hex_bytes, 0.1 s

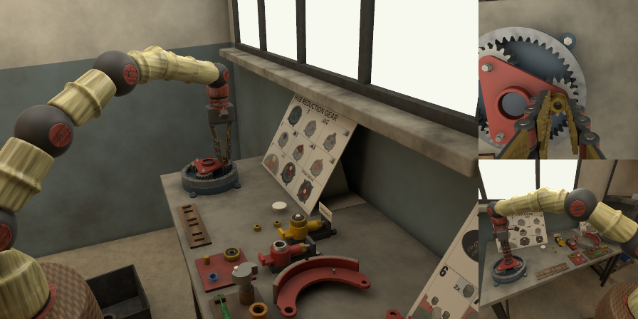R -97 532 1308, -1 100 -2, 96 1 28, 18. Camera 1432, -3 39 92, 100 8 0

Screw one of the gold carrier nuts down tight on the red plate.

80080180080A80BAD4EE1
